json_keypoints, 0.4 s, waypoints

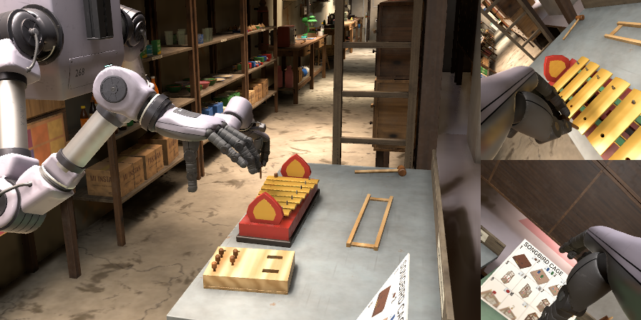R 522 -326 439, 36 1 -93, 92 14 36, 96, tips 15 -12 123, 26 105 124, 5 106 125, -16 106 122, -40 102 103. L 336 526 194, 0 0 -100, -24 -97 0, 5, tips 15 -37 125, 21 -56 125, 5 -56 125, -12 -43 55, -28 -41 51. Base. Camera 835 -1155 728, -31 91 -29, 95 31 -3
{"right": {"points": [478.6, -326.5, 550.9, 467.9, -333.5, 418.2, 575.2, -317.5, 459.4], "thumb": [15.0, -12.1, 123.1], "index": [25.9, 105.4, 124.4], "middle": [5.0, 106.3, 125.3], "ring": [-16.1, 106.2, 121.7], "little": [-39.7, 102.0, 103.2]}, "left": {"points": [335.4, 525.3, 313.9, 332.9, 513.6, 193.8, 338.9, 537.6, 193.9], "thumb": [14.9, -36.6, 124.6], "index": [21.2, -56.3, 125.5], "middle": [5.0, -56.4, 125.4], "ring": [-11.8, -43.4, 55.3], "little": [-27.8, -40.6, 50.8]}, "base": [0.0, 0.0, 0.000]}

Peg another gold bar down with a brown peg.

{"right": {"points": [478.8, -326.7, 550.7, 468.1, -333.8, 418.0, 575.3, -317.8, 459.2]}, "left": {"points": [342.3, 640.0, 297.8, 342.3, 630.8, 177.7, 342.8, 650.8, 177.9], "thumb": [17.0, -56.9, 117.3], "index": [20.3, -44.6, 121.6], "middle": [5.0, -46.3, 120.5], "ring": [-11.6, -43.5, 55.3], "little": [-27.7, -40.7, 50.8]}, "base": [0.0, 0.5, 0.000]}
